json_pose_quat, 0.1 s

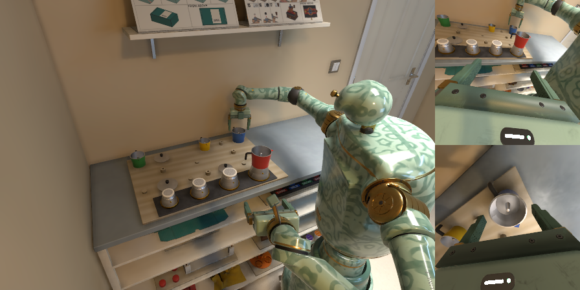R 487 -551 955, 0 0 -100, -98 -18 0, 98. L 402 183 1089, 16 -93 -32, -98 -18 2, 106. Base. Camera 500 725 1637, 7 -84 -53, -100 -9 0
{"right": {"position": [0.487, -0.551, 0.955], "rotation": [0.002, -0.768, 0.641, -0.001], "gripper": 0.098}, "left": {"position": [0.402, 0.183, 1.089], "rotation": [0.380, 0.625, -0.517, 0.444], "gripper": 0.106}, "base": [0.000, 0.000, 0.000]}

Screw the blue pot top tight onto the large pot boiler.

{"right": {"position": [0.487, -0.551, 0.944], "rotation": [-0.002, -0.766, 0.643, 0.001]}, "left": {"position": [0.402, 0.182, 1.090]}}
